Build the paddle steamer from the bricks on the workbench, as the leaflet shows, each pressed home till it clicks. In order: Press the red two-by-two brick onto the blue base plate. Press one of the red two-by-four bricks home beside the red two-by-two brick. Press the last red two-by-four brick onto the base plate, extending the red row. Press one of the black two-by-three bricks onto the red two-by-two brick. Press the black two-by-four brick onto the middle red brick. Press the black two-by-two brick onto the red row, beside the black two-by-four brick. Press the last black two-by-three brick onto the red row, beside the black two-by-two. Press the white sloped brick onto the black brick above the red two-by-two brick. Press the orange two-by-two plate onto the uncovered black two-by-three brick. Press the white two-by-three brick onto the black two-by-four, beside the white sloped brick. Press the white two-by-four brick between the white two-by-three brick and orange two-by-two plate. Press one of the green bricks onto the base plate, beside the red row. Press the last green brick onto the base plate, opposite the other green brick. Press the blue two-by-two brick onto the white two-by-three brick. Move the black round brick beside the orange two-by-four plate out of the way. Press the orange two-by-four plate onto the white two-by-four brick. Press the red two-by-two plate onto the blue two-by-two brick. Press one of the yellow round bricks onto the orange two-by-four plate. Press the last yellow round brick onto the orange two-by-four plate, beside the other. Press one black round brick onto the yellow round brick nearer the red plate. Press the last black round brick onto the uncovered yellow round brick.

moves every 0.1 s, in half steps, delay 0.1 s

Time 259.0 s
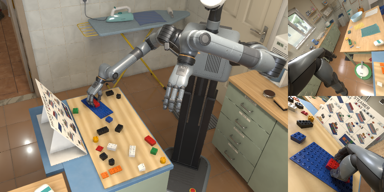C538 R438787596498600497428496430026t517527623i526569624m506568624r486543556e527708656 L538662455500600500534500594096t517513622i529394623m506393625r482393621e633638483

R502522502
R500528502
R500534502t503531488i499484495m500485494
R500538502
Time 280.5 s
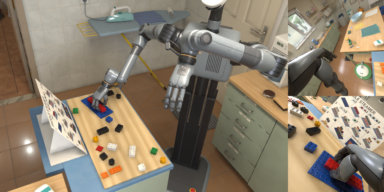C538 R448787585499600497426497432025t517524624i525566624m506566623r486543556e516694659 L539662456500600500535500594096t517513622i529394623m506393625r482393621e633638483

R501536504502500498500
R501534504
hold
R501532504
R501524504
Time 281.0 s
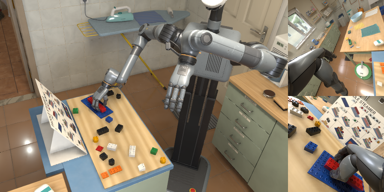C538 R448788584498600497426497432025t517524624i525565624m506565622r486543556e516694659 L539662456500600500534500594096t517513622i529394623m506393625r482393621e633638483

R501514504
R500508502
R500504502
hold
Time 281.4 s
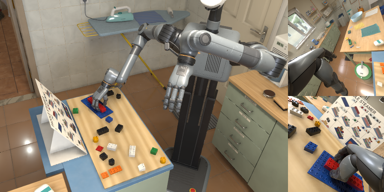C538 R448787584499600497426498432026t517524624i525566624m506565623r486543556e516693659 L538662455500600500534500594096t517513622i529394623m506393625r482393621e633638483

R501504504t503533488
L498500500
hold
hold
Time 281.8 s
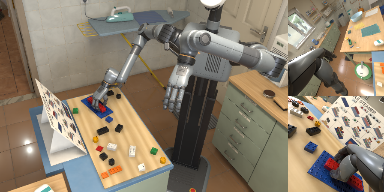C538 R448787585499600497427498432026t517524624i525566624m506566623r486543556e516693660 L538662455500600500534500594096t517513622i529394623m506393625r482393621e633638483

hold
hold
R500498502
R500492502
R500494502498498500500
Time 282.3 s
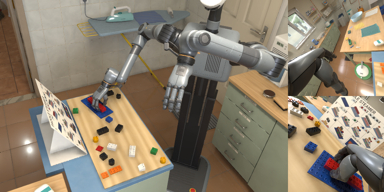C538 R448787585500600497426498432026t517524624i525566624m506566623r486543556e516693660 L538662455500600500534500594096t517513622i529394623m506393625r482393621e632638483

R500498502496496501500
L502500500
R500504500
hold
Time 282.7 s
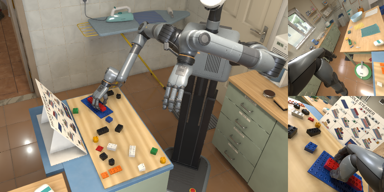C538 R448786585499600496428496431026t517524624i525566624m506566624r486543556e516691660 L538662455500600500534500594096t517513622i529394623m506393625r482393621e632638483

R498506500
R500506500
R500508500
R500514500
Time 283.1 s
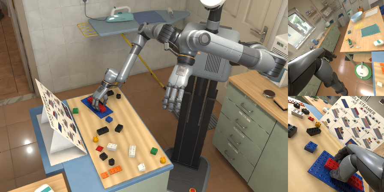C538 R448787585499600496428496431026t517524624i525566624m506566623r486543556e516692660 L538662455500600500534500594096t517513622i529394623m506393625r482393621e633638483

R500520500
R500526500
R500532500502500498500
R500538502
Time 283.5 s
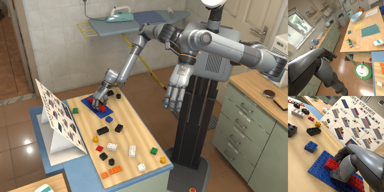C538 R448788585498600495428495431025t516523623i525565624m506565623r486543556e516693659 L539662456500600500535500594096t517513622i529394623m506393625r482393621e632638483

R500542502
R500542502
hold
hold
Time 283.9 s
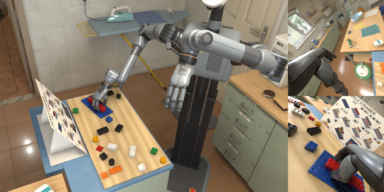C538 R448788585498600496428496431025t516523623i525565624m506565622r486543556e515694659 L540662456499600500535500594096t517513622i529394623m506393625r482393621e632638483

R499528504
R499518504 L487502497
R498510502
R500504502
